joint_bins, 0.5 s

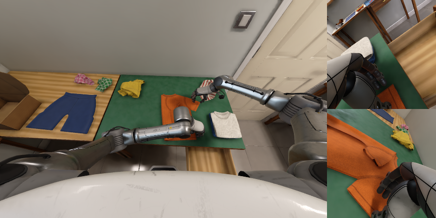R joints 47 55 -63 87 99 -47 -50, 638 -262 838, 0 0 -100, 25 97 0, 34, tips 15 26 134, 24 78 135, 7 76 135, -11 76 131. L joints 32 7 -70 107 35 -71 -2, 373 -190 838, 0 3 -100, 0 100 3, 34, tips 14 -26 134, 25 -75 136, 6 -76 135, -11 -76 131. Torso joints 811. Base. Head 0 56. Camera 127 -2 1497, 56 0 -83, 0 -100 0

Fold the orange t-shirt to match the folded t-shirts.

124 123 129 119 130 128 118 67 128 130 128 128 126 128 128 126 128 128 127 128 125 125 124 119 123 134 127 73 128 126 128 128 129 128 128 129 128 128 129 128 128 128 128 128 128 128
